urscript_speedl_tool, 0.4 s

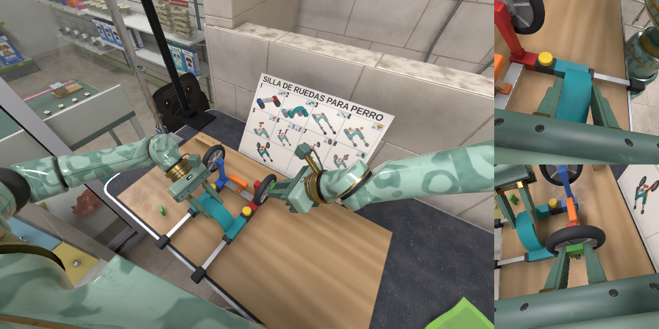R 75 451 290, -56 71 42, 60 1 80, 23. L -94 510 270, 62 64 -45, -59 0 -81, 39. Base. Head 22 50. Camera 598, 0 77 64, 100 0 0

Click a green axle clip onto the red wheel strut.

speedl(in_tool([-0.016, -0.002, 0.018, 0.00, 0.00, 0.00]), a=5) # right
rq_move(225) # right
speedl(in_tool([0.000, 0.000, 0.000, 0.00, 0.00, 0.00]), a=5) # left
rq_move(187) # left
set_base([0.000, 0.000, 0.000])
set_head([0.00, 0.00])
